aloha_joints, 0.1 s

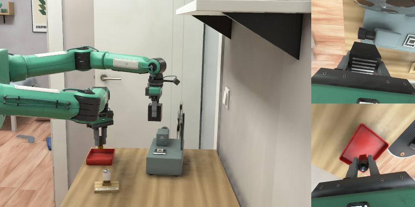R joints 80 -14 -94 72 -99 86 -42, 496 232 882, 0 -1 -100, -78 -62 0, 26. L joints 96 34 -98 66 -84 88 -161, 740 277 1000, -1 0 -100, -23 -97 0, 58. Torso joints 631. Base. Camera 531 -1445 1414, 12 97 -21, 99 -12 1
[1.673, 0.587, -1.704, 1.156, -1.460, 1.542, -2.817, 0.52, 1.397, -0.243, -1.636, 1.253, -1.732, 1.503, -0.736, 0.24, 0.631, 0.000, 0.000, 0.000]

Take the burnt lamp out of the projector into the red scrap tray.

[1.673, 0.587, -1.704, 1.156, -1.460, 1.543, -2.817, 0.43, 1.379, -0.245, -1.652, 1.242, -1.744, 1.486, -0.741, 0.00, 0.631, 0.000, 0.000, 0.000]
